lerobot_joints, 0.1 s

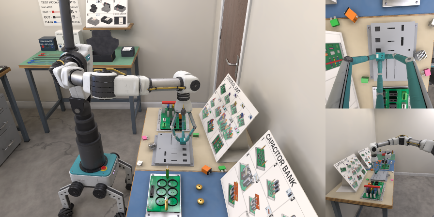R joints 110 44 -113 77 -86 84 59, 638 -299 63, 3 -16 -99, -88 47 -10, 18, tips 0 -18 199, 18 12 200, -5 4 197. Torso joints 286. Base. Camera 651 -1263 799, -10 86 -51, 99 10 -2
{"j1.pos": 110.0, "j2.pos": 44.0, "j3.pos": -113.0, "j4.pos": 76.7, "j5.pos": -86.1, "j6.pos": 83.8, "j7.pos": 59.3, "grip.pos": 10, "thumb_x.pos": 0.0, "thumb_y.pos": -18.4, "thumb_z.pos": 198.9, "index_x.pos": 17.8, "index_y.pos": 11.6, "index_z.pos": 199.5, "middle_x.pos": -5.3, "middle_y.pos": 4.0, "middle_z.pos": 196.7, "t1.pos": 285.8, "forward.pos": 0.0, "left.pos": 0.0, "turn_left.pos": 0.0}

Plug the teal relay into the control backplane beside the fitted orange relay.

{"j1.pos": 110.9, "j2.pos": 34.1, "j3.pos": -118.7, "j4.pos": 75.8, "j5.pos": -95.4, "j6.pos": 90.0, "j7.pos": 66.8, "grip.pos": 2, "thumb_x.pos": 0.0, "thumb_y.pos": -1.8, "thumb_z.pos": 193.5, "index_x.pos": -1.5, "index_y.pos": -10.0, "index_z.pos": 189.5, "middle_x.pos": 0.1, "middle_y.pos": 1.5, "middle_z.pos": 195.2, "t1.pos": 285.7, "forward.pos": -0.1, "left.pos": 0.0, "turn_left.pos": 0.0}
